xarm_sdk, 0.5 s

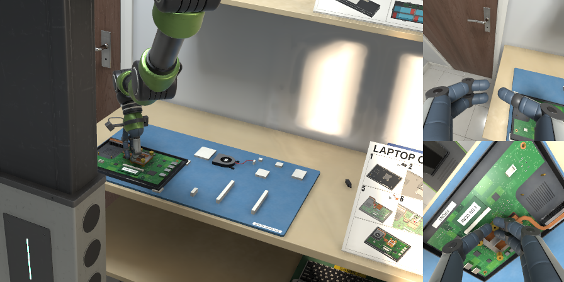R 440 109 897, 4 5 -100, 64 77 6, 2, tips 0 -11 145, 12 8 146, -12 8 146. L 462 371 1151, 71 15 -68, 18 -98 -2, 12, tips 0 15 129, 12 -14 130, -12 -14 131. Base. Camera -997 -737 1854, 82 33 -47, 41 -91 7
right.set_servo_cartesian([440.3, 109.1, 897.0, 176.6, 0.0, 140.3])
right.set_gripper_position(12)
right.move_thumb(0.0, -10.9, 144.7)
right.move_index(11.5, 8.1, 146.0)
right.move_middle(-11.5, 7.7, 146.2)
left.set_servo_cartesian([461.5, 371.1, 1151.5, -178.2, -46.7, 9.1])
left.set_gripper_position(84)
left.move_thumb(0.0, 15.2, 129.3)
left.move_index(11.5, -14.4, 130.1)
left.move_middle(-11.5, -14.3, 130.5)
base.move(0.0, 0.0, 0.0)

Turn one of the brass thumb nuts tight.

right.set_servo_cartesian([439.1, 112.1, 897.7, 177.2, -0.3, 68.2])
right.set_gripper_position(0)
right.move_thumb(0.0, -5.8, 142.5)
right.move_index(11.5, 5.2, 145.2)
right.move_middle(-11.5, 4.8, 145.0)
left.set_servo_cartesian([461.2, 371.2, 1151.5, -178.1, -46.8, 9.1])
left.move_thumb(0.0, 14.5, 129.1)
left.move_index(11.5, -14.5, 130.1)
left.move_middle(-11.5, -13.7, 130.4)
base.move(-0.1, 0.0, 0.0)
